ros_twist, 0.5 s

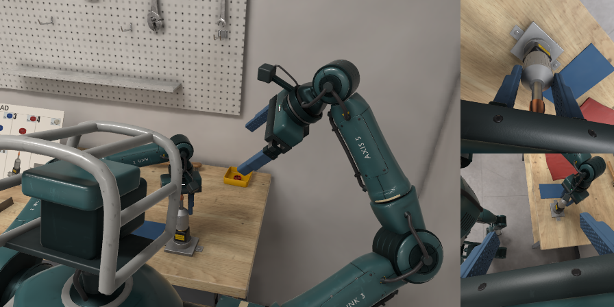R 321 -155 491, 15 67 -73, 94 12 31, 110. L 533 78 136, 0 0 -100, -53 85 0, 41. Base. Camera -320 -286 811, 86 22 -46, 27 -96 4

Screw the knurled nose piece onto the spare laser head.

right_twist: {linear: {x: 0.000, y: 0.000, z: 0.000}, angular: {x: 0.00, y: 0.00, z: 0.00}}
right_gripper: {position: 0.110}
left_twist: {linear: {x: -0.001, y: 0.002, z: 0.000}, angular: {x: -0.01, y: -0.01, z: -1.73}}
left_gripper: {position: 0.030}
cmd_vel: {linear: {x: 0.000, y: 0.000}, angular: {z: 0.000}}
